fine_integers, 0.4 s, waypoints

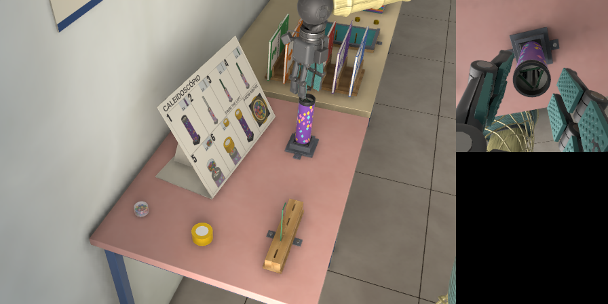R 608 -411 216, 0 0 -100, -54 -84 0, 49. Camera 460 725 964, 24 -71 -66, -95 -31 -1
60783,-41076,21588,-30120,8822,-8,4875

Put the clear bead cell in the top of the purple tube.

67128,-25880,22179,-30602,7069,-61,5401
